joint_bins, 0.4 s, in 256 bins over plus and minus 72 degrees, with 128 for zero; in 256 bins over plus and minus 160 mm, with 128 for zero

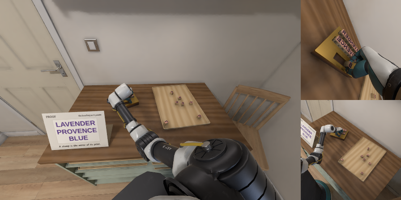R joints 35 2 74 -24 -73 7, 612 -328 899, -5 -33 -94, 97 -24 3, 9, tips 16 31 124, 16 64 126, 7 45 63, -10 43 56, -22 42 51. Torso joints 364. Base. Head -40 42. Camera 69 -57 1470, 55 -47 -69, -64 -77 2

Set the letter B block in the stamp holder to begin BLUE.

128 128 128 128 128 128 23 127 113 132 126 143 133 128 128 128 128 128 128 128 128 128 128 128 128 128 128 128
